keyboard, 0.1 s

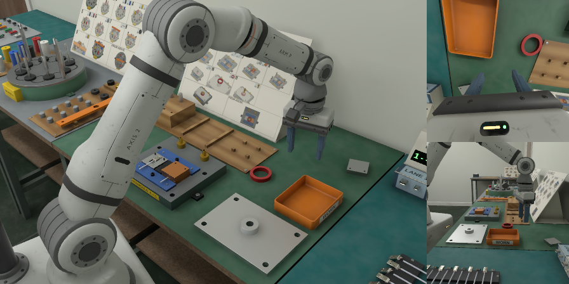R 201 649 905, 0 100 -1, -87 0 49, 63. Camera 729, -2 56 83, 100 4 0

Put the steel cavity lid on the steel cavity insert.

> d26 f1 w2 q1
